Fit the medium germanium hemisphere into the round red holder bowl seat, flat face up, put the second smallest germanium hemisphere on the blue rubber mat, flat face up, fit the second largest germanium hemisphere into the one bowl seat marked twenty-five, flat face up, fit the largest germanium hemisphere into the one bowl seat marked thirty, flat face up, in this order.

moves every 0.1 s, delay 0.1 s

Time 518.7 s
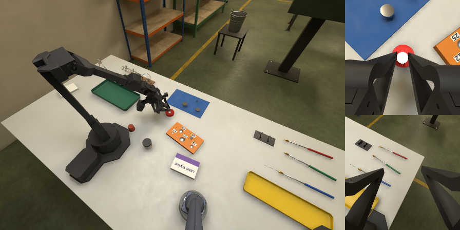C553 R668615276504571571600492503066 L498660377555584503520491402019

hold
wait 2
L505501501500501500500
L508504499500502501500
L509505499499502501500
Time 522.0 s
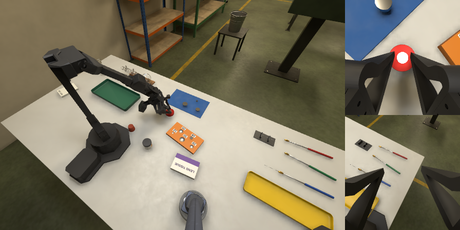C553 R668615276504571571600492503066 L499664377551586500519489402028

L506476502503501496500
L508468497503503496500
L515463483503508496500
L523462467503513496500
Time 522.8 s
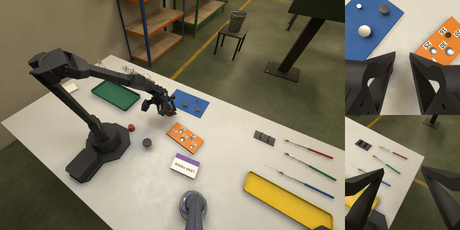C553 R668615276504571571600492503066 L507653364554584493503490401025

L538506443502520498500
L537512448502518498500
L532515460502513497500
L526516473501508497500
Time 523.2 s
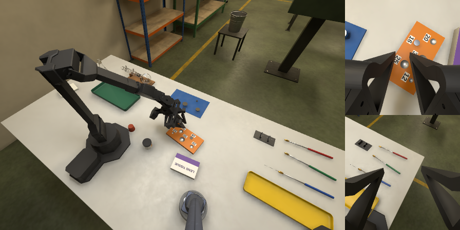C553 R668615276504571571600492503066 L517655345551584482479492403025

L519513486
L514508494
hold
hold
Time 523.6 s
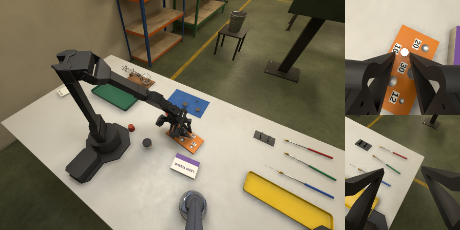C553 R668615276504571571600492503066 L523661337550584479472493404025

L506496501501500498500
L506495501
hold
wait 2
L508498498500501499500
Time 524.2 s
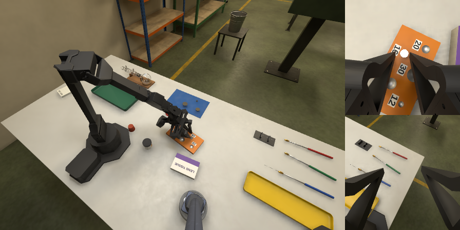C553 R668615276504571571600492503066 L523662337551584479472493404025

L511500496
L511502495500502500500
L510502496
hold
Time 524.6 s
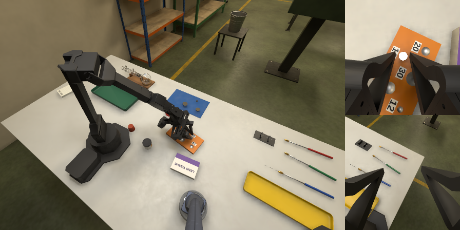C553 R668615276504571571600492503066 L524663336549584478470493405025

hold
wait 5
L505494501500500498488
L505492501
hold
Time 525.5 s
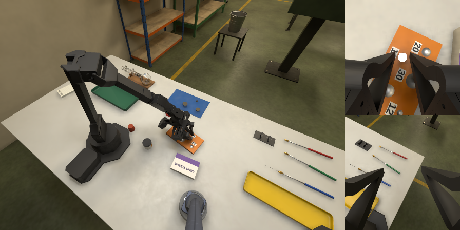C553 R668615276504571571600492503066 L525664336549584478470492405020

hold
hold
L505492501501500498497
hold
hold
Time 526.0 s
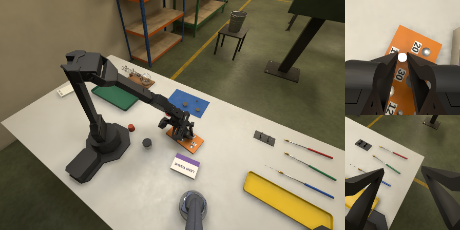C553 R668615276504571571600492503066 L525664336548585478470492405015

L506487501501500496500
L507482502501500495500
L507475504
L506469509501499495500
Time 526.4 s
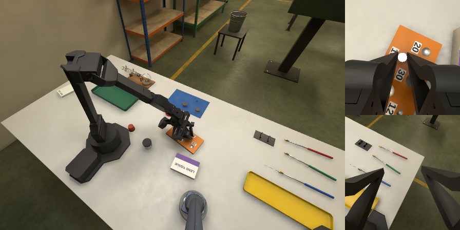C553 R668615276504571571600492503066 L525663336549585478470493405015

L505465525501496496500
L505466542501492496500
L504474557501488497500
L503483566500485499500
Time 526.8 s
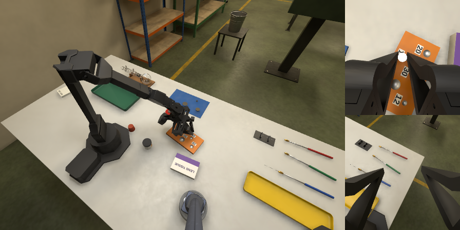C553 R668615276504571571600492503066 L525657343550584480475493403015

L503488569500483499500
L503491570500481499500
L503495571501481499500
L504495571502481498500
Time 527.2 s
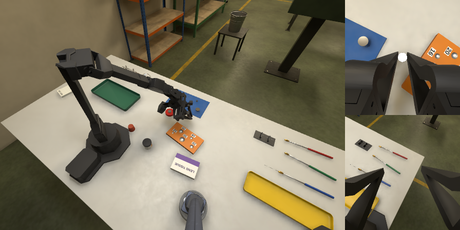C553 R668615276504571571600492503066 L525655362553584489491492401015

L504497571502481498500
L504499571502482498500
L505504569501484498500
L505508564501486498500
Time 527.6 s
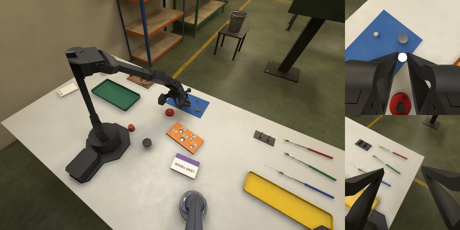C553 R668615276504571571600492503066 L525656383554584500513492401015

L506510552501489498500
L507510538
L508507524
L507503515
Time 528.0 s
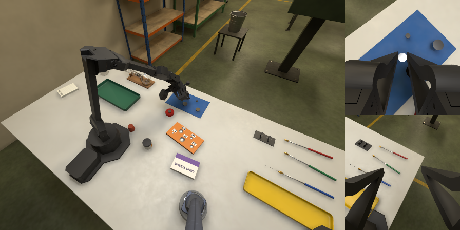C553 R668615276504571571600492503066 L525661401553584507525492404015

L506499509
hold
hold
L504493505502499498500
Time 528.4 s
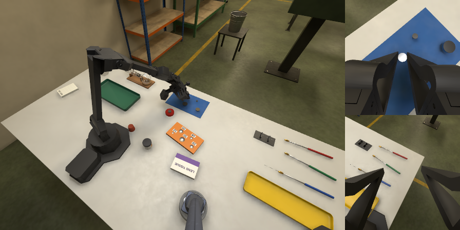C553 R668615276504571571600492503066 L525663402553584507526492404015

hold
hold
hold
L504495506501499498500
L504497507
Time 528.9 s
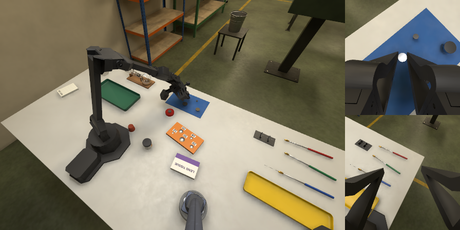C553 R668615276504571571600492503066 L526663403553584508526492404015

L505499508
L505499509501499499500
L505498508
L504497507
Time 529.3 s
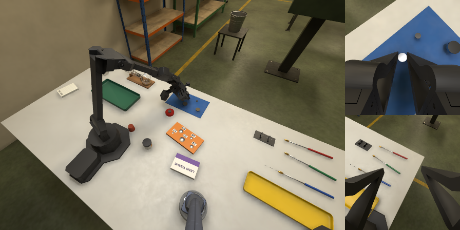C553 R668615276504571571600492503066 L526665404553584507527491404015

hold
hold
hold
L504493504501500498509
L504492504
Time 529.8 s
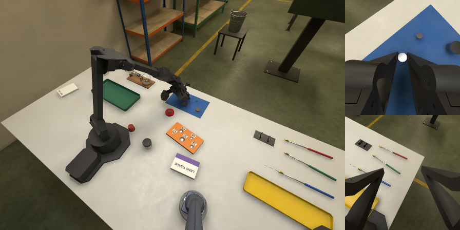C553 R668615276504571571600492503066 L526666404553585507527491404015

hold
L503492503
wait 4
L504486504503499497500
L505479505503500496511
L506471502503501496500
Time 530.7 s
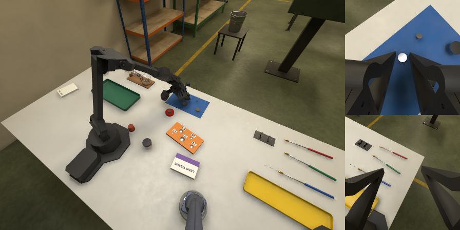C553 R668615276504571571600492503066 L526666404553584507527491404024

L507463496503503497500
L511457482503506497500
L517457466504510497500
L524466452504513497500
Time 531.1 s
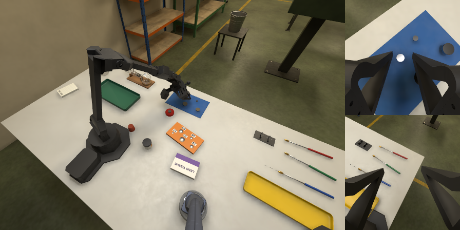C553 R668615276504571571600492503066 L526662402553584506525491404035

L526479445503514497500
L524497453502511498500
L520508468502508499500
L515510484
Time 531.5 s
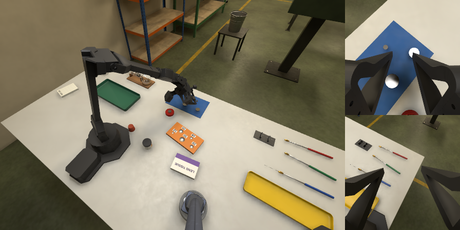C553 R668615276504571571600492503066 L533657386554584500511492401035

L509512494
L506505499
hold
hold
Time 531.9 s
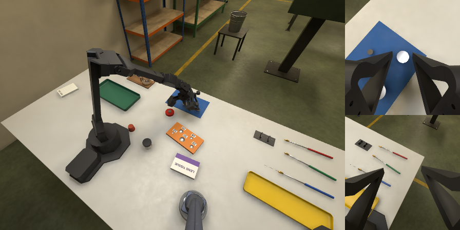C553 R668615276504571571600492503066 L536661382554584499508494400035

hold
L503496501500500498500
hold
L503496501
hold
